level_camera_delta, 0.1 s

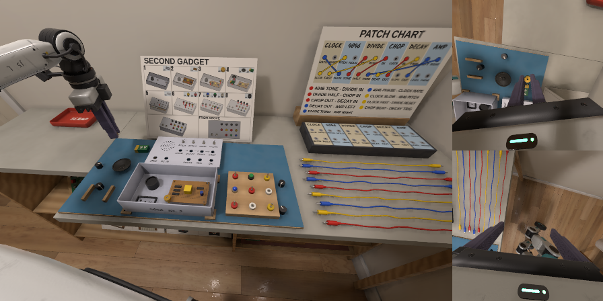R 437 204 22, 0 100 0, 3 0 -100, 128. L -377 364 457, -1 100 1, -24 -1 97, 16. Base. Camera 458, 0 70 71, 100 0 0

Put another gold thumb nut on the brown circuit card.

R500500500 L544497478499462499484 B500500500
